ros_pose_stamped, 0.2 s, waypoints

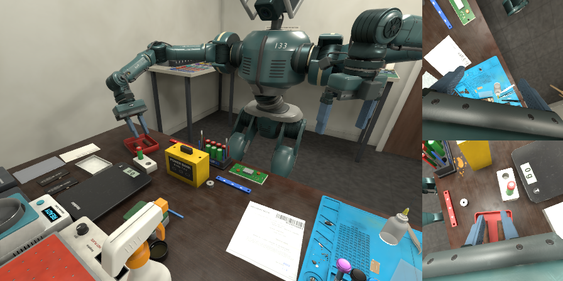R 527 -297 84, 6 52 -85, 99 -13 -1, 32. L 401 323 231, 0 0 -100, -76 65 0, 110. Base. Camera 950 316 436, -72 -49 -48, -57 82 0
right_pose: {position: {x: 0.5268, y: -0.2968, z: 0.0843}, orientation: {x: -0.724, y: -0.633, z: -0.203, w: 0.182}}
right_gripper: {position: 0.0324}
left_pose: {position: {x: 0.4012, y: 0.3230, z: 0.2311}, orientation: {x: -0.416, y: 0.909, z: -0.002, w: 0.000}}
left_gripper: {position: 0.1100}
base: {forward: 0.0000, left: 0.0000, turn_left: 0.000}

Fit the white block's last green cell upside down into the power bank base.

right_pose: {position: {x: 0.5495, y: -0.2750, z: 0.0936}, orientation: {x: -0.725, y: -0.674, z: -0.101, w: 0.097}}
left_pose: {position: {x: 0.4012, y: 0.3233, z: 0.2310}, orientation: {x: -0.416, y: 0.909, z: -0.003, w: 0.000}}
base: {forward: 0.0001, left: 0.0000, turn_left: 0.000}
